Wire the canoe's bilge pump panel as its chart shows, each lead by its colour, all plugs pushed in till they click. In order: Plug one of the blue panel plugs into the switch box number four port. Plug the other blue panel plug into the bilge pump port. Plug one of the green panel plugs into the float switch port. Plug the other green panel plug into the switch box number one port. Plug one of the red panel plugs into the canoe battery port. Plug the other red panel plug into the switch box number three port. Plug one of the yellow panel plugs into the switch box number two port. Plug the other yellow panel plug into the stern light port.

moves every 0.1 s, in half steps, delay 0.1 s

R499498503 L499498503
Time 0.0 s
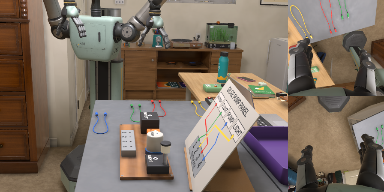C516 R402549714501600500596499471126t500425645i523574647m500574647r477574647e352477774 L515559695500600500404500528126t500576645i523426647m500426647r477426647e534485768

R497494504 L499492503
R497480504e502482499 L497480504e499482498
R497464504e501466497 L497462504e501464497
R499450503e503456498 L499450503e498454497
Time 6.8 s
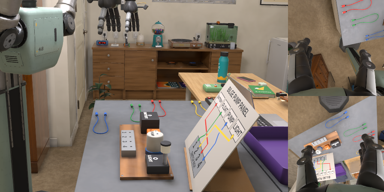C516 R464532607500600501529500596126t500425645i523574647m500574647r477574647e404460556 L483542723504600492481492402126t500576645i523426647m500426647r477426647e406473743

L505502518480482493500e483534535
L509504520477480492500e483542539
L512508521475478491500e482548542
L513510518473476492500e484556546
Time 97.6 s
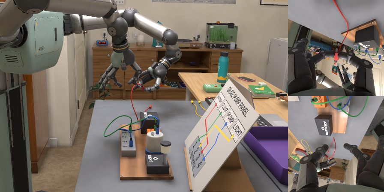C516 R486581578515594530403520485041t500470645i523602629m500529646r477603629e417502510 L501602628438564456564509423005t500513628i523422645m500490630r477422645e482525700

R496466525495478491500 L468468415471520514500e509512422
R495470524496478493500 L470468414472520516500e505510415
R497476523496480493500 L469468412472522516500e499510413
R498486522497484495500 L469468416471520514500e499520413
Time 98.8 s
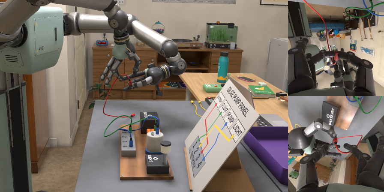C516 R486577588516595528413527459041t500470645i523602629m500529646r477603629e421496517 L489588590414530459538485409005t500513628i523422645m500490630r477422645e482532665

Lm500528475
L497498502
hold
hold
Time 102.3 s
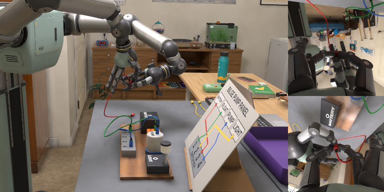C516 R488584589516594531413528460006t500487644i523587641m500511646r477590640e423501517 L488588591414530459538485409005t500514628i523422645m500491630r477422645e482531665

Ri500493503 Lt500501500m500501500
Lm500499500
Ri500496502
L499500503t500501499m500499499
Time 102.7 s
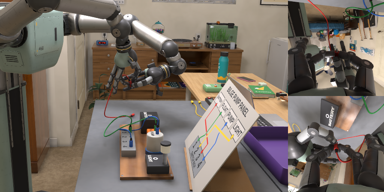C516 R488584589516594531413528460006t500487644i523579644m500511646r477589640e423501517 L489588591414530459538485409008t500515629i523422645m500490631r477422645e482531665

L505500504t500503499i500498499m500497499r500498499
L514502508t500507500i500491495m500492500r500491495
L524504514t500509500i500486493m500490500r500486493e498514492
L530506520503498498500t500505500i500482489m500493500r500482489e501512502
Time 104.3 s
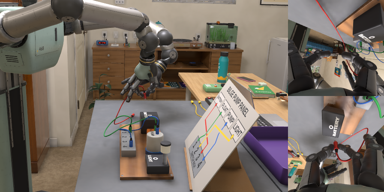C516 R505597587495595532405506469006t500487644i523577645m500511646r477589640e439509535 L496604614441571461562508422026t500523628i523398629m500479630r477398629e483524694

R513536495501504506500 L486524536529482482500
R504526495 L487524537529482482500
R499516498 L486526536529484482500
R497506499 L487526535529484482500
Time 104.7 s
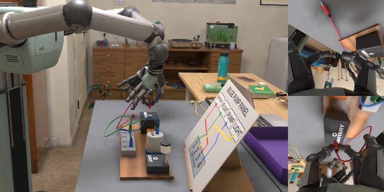C516 R510606586490594533404500472006t500487644i523577645m500511646r477589640e444516542 L493611623459587472575514435026t500523628i523398629m500479630r477398629e481522704

L488526536527482483500
L488526536527482483500
L487528535529484482500
L487528535529484482500
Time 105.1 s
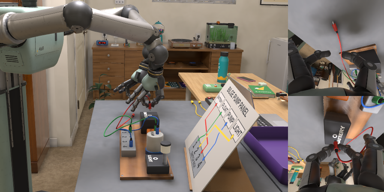C516 R510606586491594533404500472006t500487644i523577645m500511646r477589640e444516542 L492617632474596486584515449026t500523628i523398629m500479630r477398629e481521705

L488530532525484484500
L490534526522486486500
L493538520516490488500
Rt500529483m500456466 L493538513510494494500
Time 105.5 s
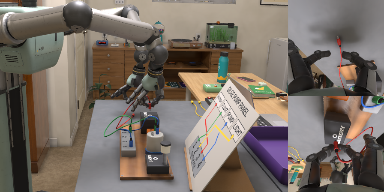C516 R510606586491594533404500472006t500487644i523577645m500511646r477589640e444516542 L490623638485599500591513460026t500523628i523398629m500479630r477398629e481522703

L494536506505498497500e506516483
L497526502e504510486
L497518499
L497508499
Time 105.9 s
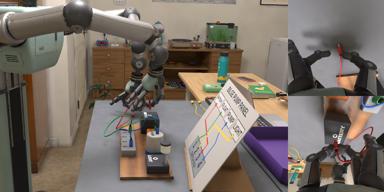C516 R510607586491594533404500472006t500487644i523577645m500511646r477589640e444516542 L490632640488599504592512463026t500523628i523398629m500479630r477398629e482525700

hold
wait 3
L499498498
R496498497
hold
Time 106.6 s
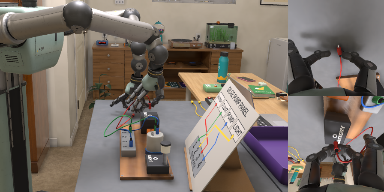C516 R510606586491594533404500472006t500487644i523577645m500511646r477589640e444516542 L490632640488599504592512463026t500523628i523398629m500479630r477398629e483525700

hold
hold
R497502499498500501500
R498506501497500504500
R498508501498500505500
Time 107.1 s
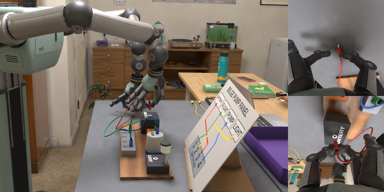C516 R510607586489594532404499472006t500487644i523577645m500511646r477589640e445517543 L490632640488599504592512463026t500523628i523398629m500479630r477398629e483525700

R498510501498500505500
R500510500498500505500
R498510501498500505500
R497510499
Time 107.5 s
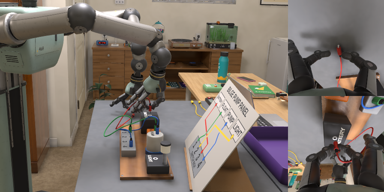C516 R510610586485594531404494472006t500487644i523577645m500511646r477589640e447519548 L490632640488599504592512463026t500523628i523398629m500479630r477398629e483525700

R497510499501500502500
R497510499
R497510499
R497510499
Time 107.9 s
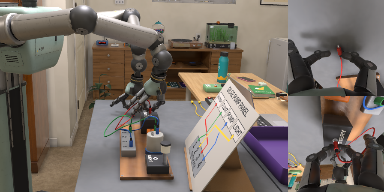C516 R510612587484594532404494472006t500487644i523577645m500511646r477589640e447520549 L490632640488599504592512463026t500523628i523398629m500479630r477398629e483525700

R495510498
R495514498
R496516497 L499498498
R496518497
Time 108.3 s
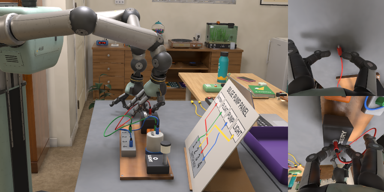C516 R510613586485594532404494472005t500488644i523577645m500511646r477589640e448521549 L490632640489599504592512463026t500523628i523398629m500479630r477398629e483525700

R495520498
R495520498
R495518498
R495518498
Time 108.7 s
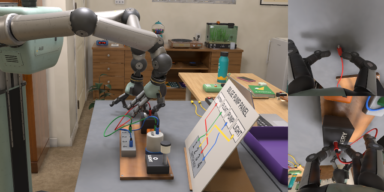C516 R510614587485594532404494472005t500488644i523577645m500511646r477589640e448522550 L490632640489599504592512463026t500523628i523398629m500479630r477398629e483525699

R497500499500500500500t500529483m500456468
R496500497
hold
R496500497
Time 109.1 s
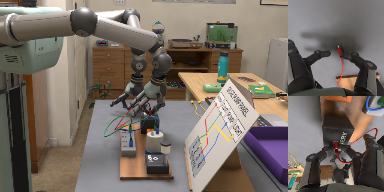C516 R510614587485593532404494472005t500488644i523577645m500511646r477589640e448522550 L490633640488599504592512463026t500523628i523398629m500479630r477398629e483525699

hold
hold
R495500498
R495500498498500501500
hold
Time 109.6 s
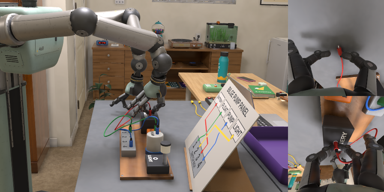C516 R510614587485594532404494472005t500488644i523577645m500511646r477589640e448522550 L490632640488599504592512463026t500523628i523398629m500479630r477398629e483525700

hold
L497498499500496500500
L499498498500492500500
L501498497500486500500
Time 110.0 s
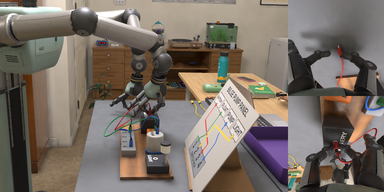C516 R510614587484594531404493472005t500488644i523577645m500511646r477589640e448522550 L490632640488599504593512464026t500523628i523398629m500479630r477398629e483525700

L501500497500480500500
L501500497502474499500
L501500497502472499500
L501502497500476500500
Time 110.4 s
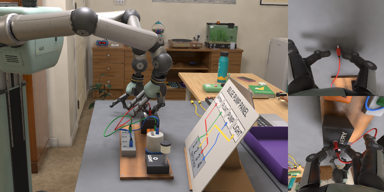C516 R510614587484594531404493472005t500488644i523577645m500511646r477589640e448522550 L491632639488599503597512480026t500523628i523398629m500479630r477398629e483527701

L499504498500480500500
L499504498500486500500
L499504498
L499502498500498500500
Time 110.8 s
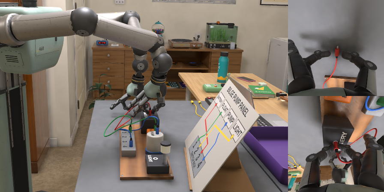C516 R510614587484594531404493472005t500488644i523577645m500511646r477589640e448522550 L491634639488599501599512492026t500523628i523398629m500479630r477398629e482528702

hold
hold
hold
L496502497
L496506497500498500500
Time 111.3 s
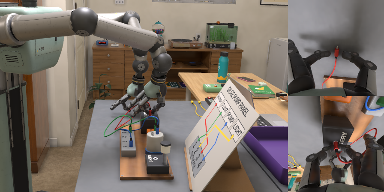C516 R510614587484594531404493472005t500488644i523577645m500511646r477589640e448522550 L491634639488599501599512493026t500523628i523398629m500479630r477398629e483529701

L496510497
L497510499
L497508499
L499508498
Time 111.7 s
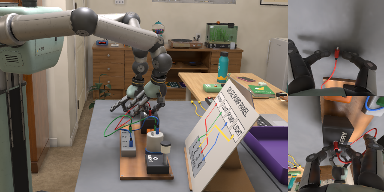C516 R510614587484594531404493472005t500488644i523577645m500511646r477589640e448522550 L491636639487599501599513494026t500523628i523398629m500479630r477398629e483530701

L499510498
L497510499
L497508499
R497498499 L497498499t500500501
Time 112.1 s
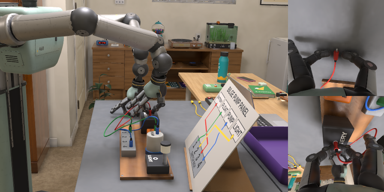C516 R510614587484594531404493472005t500488644i523577645m500511646r477589640e448522550 L491638639488599501599512494026t500523628i523398629m500479630r477398629e483531701

L496496500
Lt500500502
hold
Lt500500501
hold
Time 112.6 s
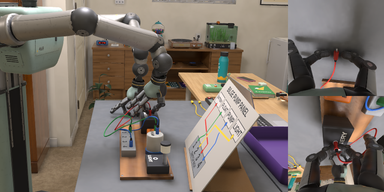C516 R510614587484594531404493472005t500488644i523577645m500511646r477589640e448522550 L491638639488599501599512494026t500523629i523398629m500479630r477398629e483531701

Rt500520490m500468481 Lt500498500m500502500
Rt500505498m500492497 Lt500495500m500505500
Rt500499500m500500501
Rm500500499 Lt500496500m500505500
Rt500499500m500500499 Lt500497500m500505500
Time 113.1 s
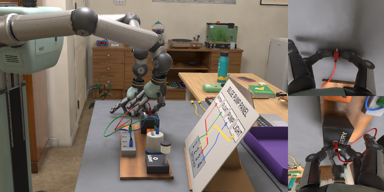C516 R510614587484594531404493472010t500486644i523577645m500513647r477589640e448521550 L491638639488599501599512494016t500518629i523398629m500484630r477398629e483531701

Rm500500499 Lt500497500m500505500
Rt500497500m500502500 Lt500497500m500505500
Rt500491500i500510495m500508500r500506496 Lt500496500m500505500
Rt500487500i500515491m500512499r500510493 Lt500499500m500499500
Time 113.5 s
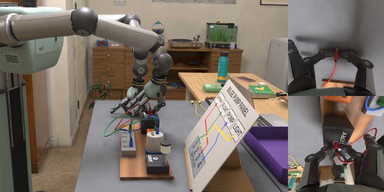C516 R510614587484594531404493472013t500484644i523578645m500515647r477589640e448522550 L491638639488599501599512494009t500516629i523398629m500489631r477398629e483531701

Rt500486501i500519488m500512500r500510492 Lt500496497i500501501m500508495r500502502
Rt500491500r500508493 Lt500489493i500504503m500519487r500504503
R495494498t500496500i500510493r500507494 Lt500483488i500507505m500527479r500506505
R496488497i500506495r500507494 L497498499i500506505r500506505
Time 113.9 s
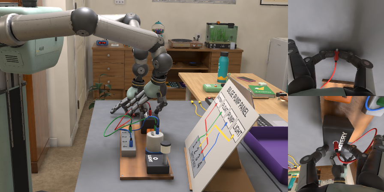C516 R510614587484594531404493472038t500471645i523597634m500527647r477597634e448522550 L491638639487599501599513494006t500514628i523400632m500491630r477400631e483531701

R497476495r500504496 Lt500482489i500506505m500527479r500506505
R496466493501500497500r500502498 Li500507505r500507505
R492460491503498496500i500503497 L497494499t500483488i500507505r500507504
R489458488503496494500 L497488499i500507504m500528477r500507504
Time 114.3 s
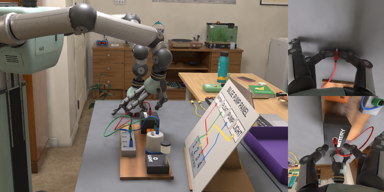C516 R510607585485594532404495472039t500471645i523599632m500528647r477602630e446517547 L491638639487599501599513494005t500513628i523409639m500490630r477409638e483531701

R484456488504496491500 L498476497499502498500i500507504r500507504
R480452488507496487500 L497462495497504499500r500506504
R475450489508494486500 L498450488494506501500i500506503r500506503
R472450491509492483500 L496442477490512506500r500506503
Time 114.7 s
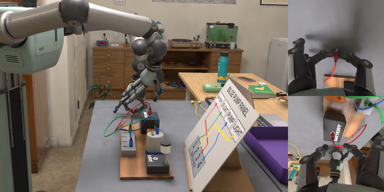C516 R507599583492593535405503469039t500471645i523600632m500528647r477602629e442512539 L491632638488599499599512492005t500513628i523416642m500490630r477416642e482529702

R468450493510492481500 L497436465482518508500i500504502r500506503
R467450494511492478500 L499436457478522510500i500504502
R465450495511490478500 L497438454475524509500
R465450495511490478500 L496438452472524511500
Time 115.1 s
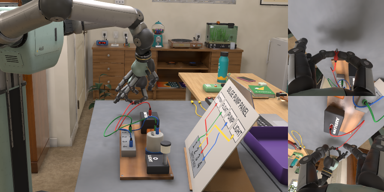C516 R500587582505591542410522463039t500471645i523600632m500528647r477602629e428507519 L490617628480597486595516474005t500513628i523421645m500490630r477422645e481523705

R464452493511490478500 L498438451472524511500
R465450495512490480500 L499438450472526511500e500484488
R465452495512490480500 L498440451474526510500
R468452495511492478500 L496440452475524512500
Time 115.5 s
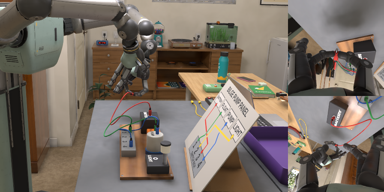C516 R493576581516585549417539459039t500471645i523600632m500528647r477602629e416506507 L490604617468590472587516453005t500513628i523422645m500490630r477423645e481520704

R468452495511492478500 L495440450473526513500
R468456495510490481500 L498438451472526511500
R469460499510490481500 L498440451472524511500
R473466501509492483500 L498440451472524511500
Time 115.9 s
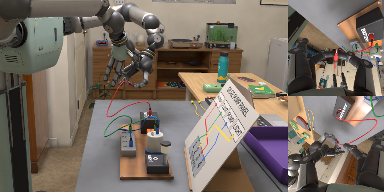C516 R487567580526578556428555458039t500471645i523600632m500528647r477602629e404508498 L489591606453580462575512435005t500513628i523422645m500490630r477423645e482518698

R478472506507494484500 L497440449474526510500
R483482507507494487500 L496442452474524510500
R491494509505496493500 L497450458475522509500
R498502513503498496500 L498458467482518508500
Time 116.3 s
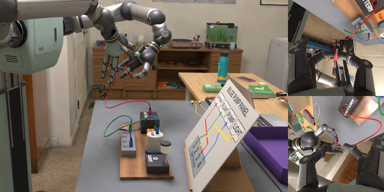C516 R484563581531573561435563458039t500471645i523600632m500528647r477602629e399510495 L489580596442569458562505422005t500513628i523422645m500490630r477423645e482516690

R500504516503498496500 L499470478487512505500
R501506513e506500503 L498482488490508503500
R501508511 L495490496
R500506509 L496496500498500501500
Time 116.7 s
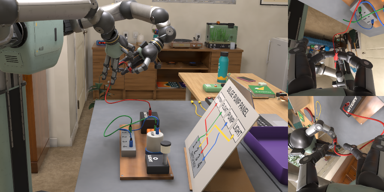C516 R484564584531572562436564458039t500471645i523600632m500528647r477602629e399511495 L488574591435564458555500416005t500513628i523422645m500490630r477423645e482514683

hold
hold
hold
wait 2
R498498505 L497500504
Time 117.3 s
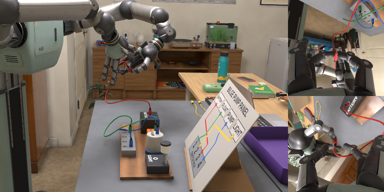C516 R485565584531572562436564458039t500471645i523600632m500528647r477602629e400511495 L488574591435563457555500417005t500513628i523422645m500490630r477423645e482514683

hold
hold
hold
R501504506497500499500t500502500i500503497m500497500
R506508510t500504500m500495500
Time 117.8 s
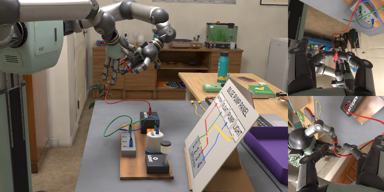C516 R485565585531572562436564458039t500471645i523600632m500528647r477602629e401511496 L488574592435563457555500417005t500513628i523422645m500490630r477423645e482514683

R508514514497502502500m500495500
R507516517t500504500m500495500
R504514516t500504500m500495500 Lt500484489m500528476
R502510512t500504500m500495500
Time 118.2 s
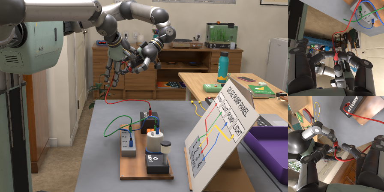C516 R487568587531573560435563457031t500474645i523599632m500523647r477602629e404511497 L488574592435563457555500417005t500513628i523422645m500490630r477423645e482514683

Rt500504500m500495500
Rt500504501m500495500
Rt500504501m500495500
Rt500504500m500495500
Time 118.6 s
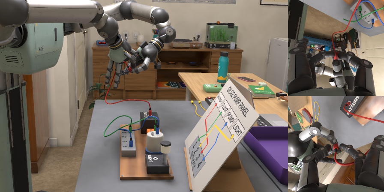C516 R487570588531573560435563457020t500479645i523599632m500517647r477602629e405511498 L488574592435563457555500417005t500513628i523422645m500490630r477423645e482514683

R499498503t500505500m500495500
Rt500506500m500495500
Rt500505500m500499500
Rt500505500 L497498502
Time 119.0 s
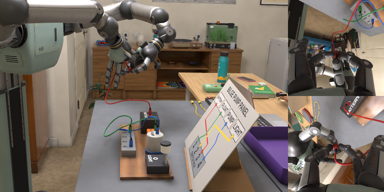C516 R487570589531573560435563457011t500484645i523599632m500512647r477602629e405511498 L488574592435563457555500417005t500513628i523422645m500490630r477423645e482514683

Rt500506497i500503497m500488495r500499501
Rt500517491i500501499m500469483r500495504
Rt500527483i500498502m500456469r500494505
Rt500530482i500495504m500455466r500494505
Ri500494504r500494505
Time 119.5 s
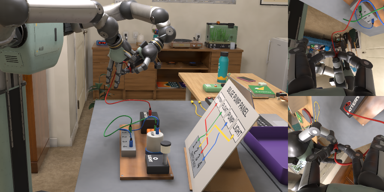C516 R487570589531573560435563457006t500487644i523597634m500510646r477598633e405511498 L488574592435563457555500417005t500513628i523422645m500490630r477423645e482514683

Ri500494504r500493505
Ri500495504r500493505
Ri500493504r500493504
Rt500529482r500493504
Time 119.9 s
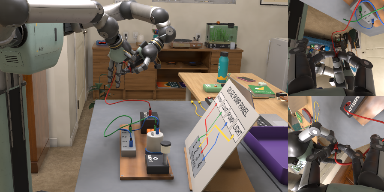C516 R487570589531573560435563457006t500487644i523591639m500510646r477591638e405511498 L488574592435563457555500417005t500513628i523422645m500490630r477423645e482514683

hold
Ri500496502r500494503
Ri500495502r500495503 Lt500489494m500520486
Lt500497499m500506498
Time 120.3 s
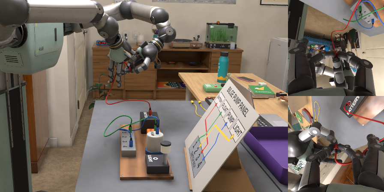C516 R487570589531573560435563457006t500487644i523584642m500511646r477584642e405511498 L488574592435563457555500417005t500513628i523422645m500490630r477423645e482514683

Ri500496502r500497501 Lt500501500m500501500
Lm500499500
Lt500501499
Rr500499500 L500500504m500499499
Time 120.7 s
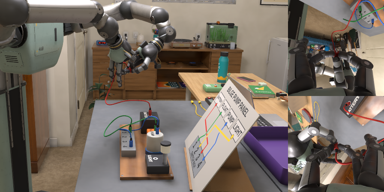C516 R487570589531573560435563457006t500488644i523579645m500511646r477579645e405511498 L488574592435563457555500417008t500515629i523422645m500489631r477423645e482514683

L507498508t500503499m500497499
L518494515t500508501i500490495m500491500r500490495
R498500497498500501500 L527490524500498500500t500509500i500486492m500490500r500486492
R499508489497500504500 L536490532501492502500t500505501i500482489m500493501r500486492
